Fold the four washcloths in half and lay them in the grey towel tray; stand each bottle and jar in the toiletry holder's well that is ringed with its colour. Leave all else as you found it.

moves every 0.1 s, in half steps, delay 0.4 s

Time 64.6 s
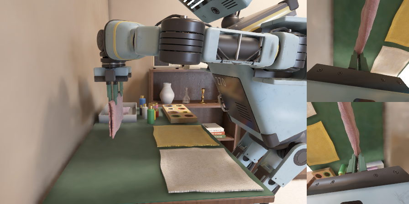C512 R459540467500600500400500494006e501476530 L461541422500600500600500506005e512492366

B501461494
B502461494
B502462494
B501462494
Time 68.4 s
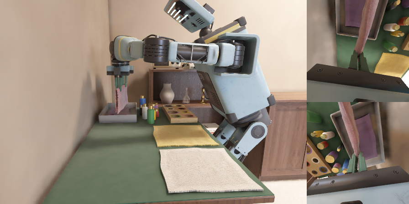C512 R451541547497600500400497500006e502477606 L451541502497600500600503500005e500492443

R474506522498498507500 L478506523498498507500
R474506522500498506500 L478504523500498506500
R473506520500496506500 L478504523500498506500
R473506520500498506500e502502506 L478506521500498506500
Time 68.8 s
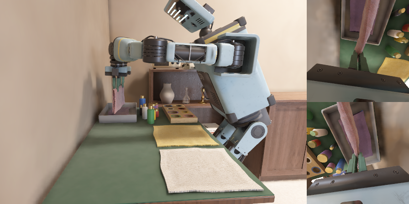C512 R446543552493600500400493498006e502479608 L446543507493600500600507502005e499492449

R474506522500498506500e502500506 L478506521500498506500
R474506522500498506500 L478506523500498506500
R476506521500498506500 L480506522500498506500
R474502522498498507500 L478502523501498508500
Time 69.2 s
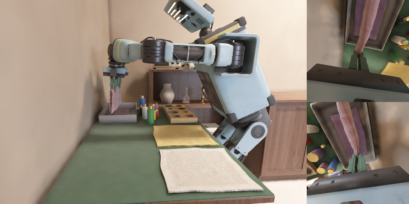C512 R440544557488599499401488496006e502480609 L441544512488599499599512503005e498493456

R474506522498498507500 L478506523499498509500
R473506520500496506500 L478506523498496507500
R475506520500496506500 L478504523500498506500
R475506520500498506500 L478506521500498506500
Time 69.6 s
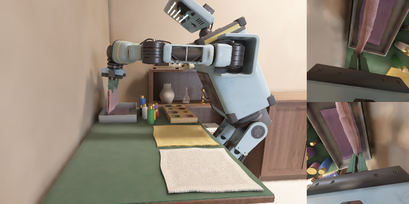C512 R435545561484599499401484495006e502481610 L437545516485599499599515505005e498493460

R476508521500498506500 L480508520500498506500
R481512518500498506500 L485512516500498506500
R486518514 L490518512
R494526506 L494526506
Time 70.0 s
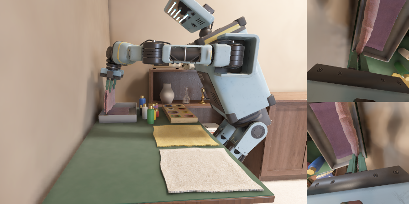C512 R429547566479598498403479493006e502483612 L432547521479598498598521507005e498494470

R500530500e499508498 L499530504
R506528500 L506528500
R515524501 L515526501
R522524503 L522524501
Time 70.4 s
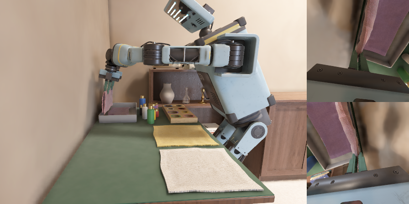C512 R425550570476597498403476492006e502486612 L429550525476597498597524508005e498496474

R526520501 L526520501
R527520503 L526518501
R527520503 L526520501
R526520501 L526520501
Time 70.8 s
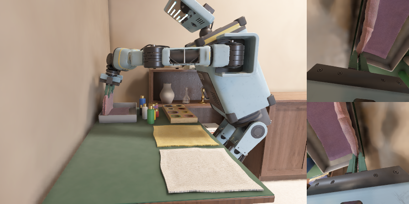C512 R427556570476597498403476492006e502487614 L431556525476597498597524508005e498499472

R527522503 L526522501
R526524501499500498500 L524522502
R524522502 L524524502
R524522502499500498500e503500509 L525524504501500497500
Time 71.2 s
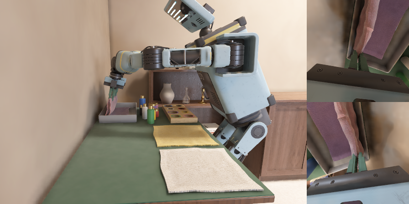C512 R433560570476597498403476492006e504488619 L437560525476597498597524508005e498501467

R525522504501500496500 L526524501501500496500
R524522502 L524522502501500496500
R526524501501500496500 L524522502
R524524502 L524522502499500496500
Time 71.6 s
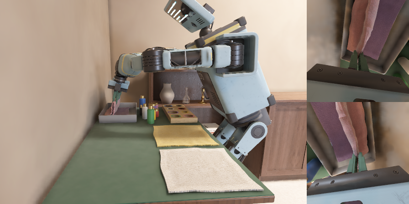C512 R438565571476597498403476492006e505489622 L442565526476597498597524508005e498503464

R524522502 L524524502501500496500
R525524504501500496500 L527524503501500496500
R525524504 L524522502
R524522502 L522522501499500498500
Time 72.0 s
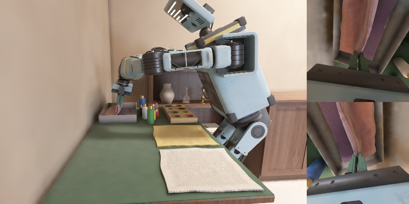C512 R444570571479598498403479492006e506490624 L448570526479598498597521508005e498506462

R522518501499500498500 L520520501501500497500
R515514501 L515514501
R511512500501500497500 L513510500499500498500
R506506500 L506506500499500498500
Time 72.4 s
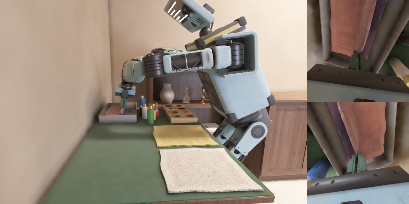C512 R449575572481598498402481492006e507492626 L453575527481598498598519508005e498508461

hold
hold
hold
R503500501498500501510 L504500501500500500511
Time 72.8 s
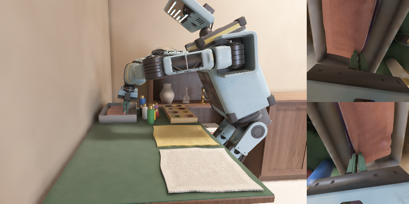C512 R452578572483598499402483492006e507493626 L456578527483598498598518508005e499510460

R504500501498500501520 L507500502500500500521
R507498502 L509498501
R509498501499498498506e500490500 L509498501500500500504
R508496499e500490500 L506494500
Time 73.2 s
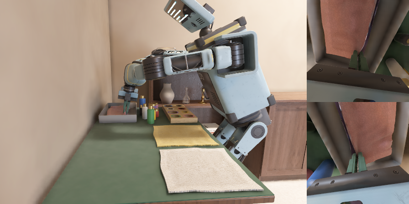C512 R452578572482598498402482492010e507493627 L456578527483598499598517508015e499510460

R506490500500500500500 L504490501
R505484502 L504484501
R504476501 L506476500
R504468499 L506468498
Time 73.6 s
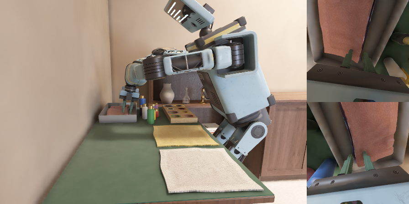C512 R454578572483599498402483491030e507492627 L458578527483598498598517508030e499510460

R502460495502500499506 L502462495500498500505
R501454491501500496500 L498454490501500496500
R498448484500500494504 L498448484502500493506
R496442476501500491500e492472477 L498444477501500491500
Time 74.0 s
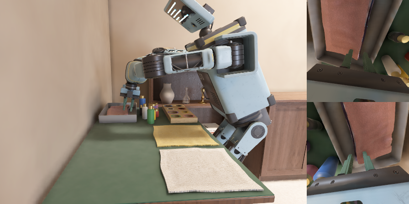C512 R455574572483598498402483491030e508490629 L459574527482598498598518508030e498508459

R497444469501500491504e489470470 L498444471499500492504
R495444463501500491500 L496444465501500491500
R495446462501500491505 L495446462501500491504
R494450460501500491500 L493452458501500491500
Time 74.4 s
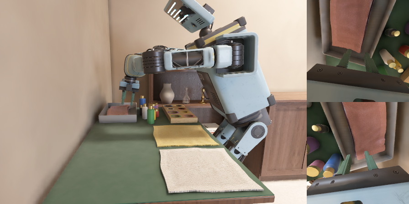C512 R455562569487599498401487491040e508484627 L459562524486599499599514509040e498502455

R495456457502500493504 L493456458501500491504
R494460455500500494500 L493460458499500492500
R493466458499500492500 L493464458499500492500
R493476464500500494500e489488457 L495474463500500494500
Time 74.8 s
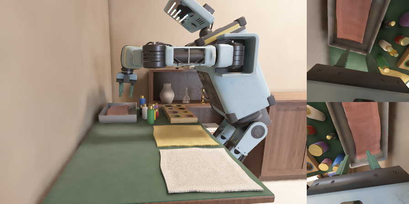C512 R454550561494600499401494491049e505480619 L458550516493600500599507509048e499496449

R495486470501500496500 L495484470501500496500
R498492484 L498494484
R501500496502500499503 L498500494499500498503
R500500500500500500500
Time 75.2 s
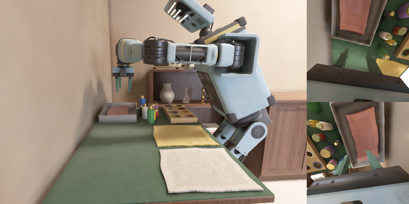C512 R453542552499600499400499491053e503477610 L457542507498600500600502509052e500493443

L501500502
R501500502
hold
hold
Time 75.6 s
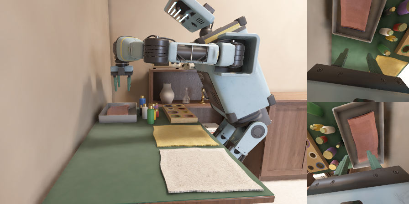C512 R452541549500600500400500491056e502477607 L456541505500600500600500509055e500492442

hold
B499501500
B498505501
B495510503
B492515504
B490520505
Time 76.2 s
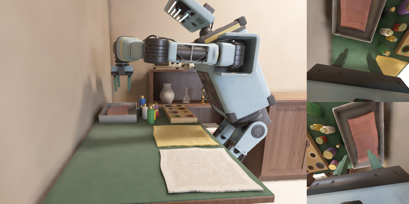C512 R453541549500600499400500491056e502477607 L457542505500600500600500508055e500492442

R501498497 B488525506
B486528507
B484531507
B482534508
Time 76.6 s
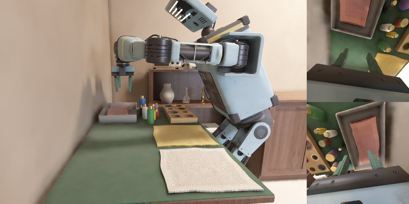C512 R455541542500600499400500490056e504477600 L460541497500600500600500510055e504492435

B481536508
B481536509
B482536509
B482535509
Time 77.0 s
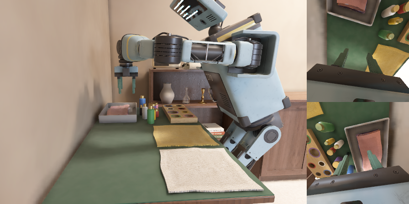C512 R462541525500600499401500488056e510477584 L467542481500600500599500512055e513492420

B482535508
B483533508
B485529507
B487526506
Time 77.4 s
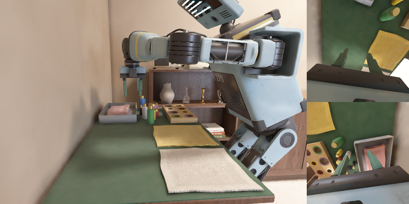C512 R470541506500600499401500485056e516477566 L477542461500600500599500514055e524492402

B489522505
B491518505
B493513504
B496508502
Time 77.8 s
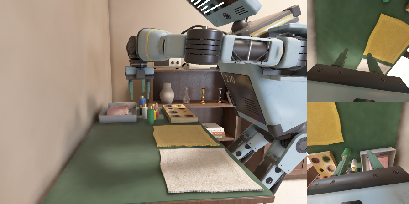C512 R478541490500600500401500483056e522477551 L485541445500600500599500517055e534492387

hold
hold
hold
hold
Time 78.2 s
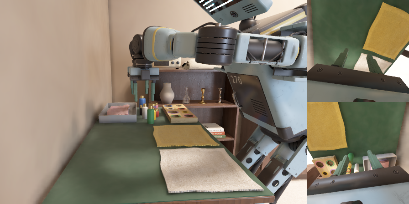C512 R481541482500600500402500482056e525477544 L489541438500600500598500518055e539492380

hold
R513508500 L511508500
R524516502500502500500 L522516501500502500500
R537524504 L534524500
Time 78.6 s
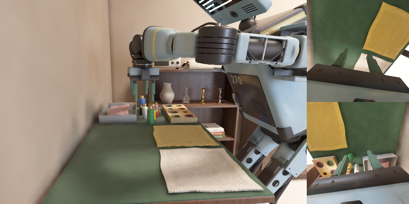C512 R481541483500600499402500482056e525477544 L489542438500600500598500518055e538492380

R547528502500502500500 L544530499500502500500
R554536502500504500500 L551536499500504500500
R558538502e503504520 L553536500
R563540503502504499500e505498519 L556538501499502498500
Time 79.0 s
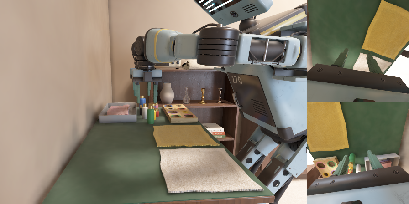C512 R486544483500600499401500483056e525477547 L493544438500600500599500517055e539494377

R563538503e503502514 L558538501499504498500
R561538504499504498500e502510516 L558540501
R561540504499504498500e501512515 L556540501500504500500
R563540503500504500500e501506508 L556540501
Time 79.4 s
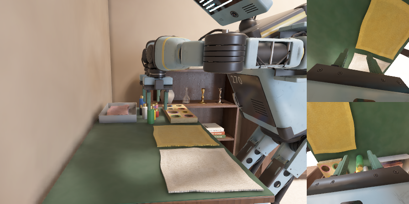C512 R497551483500600500401499485056e526478551 L503551438499600500599501515055e541497373

R562536501 L555538499500504500500
R563540503502504499500 L558540501
R561542504 L555542499502504499500
R552544503500502500500 L547544500
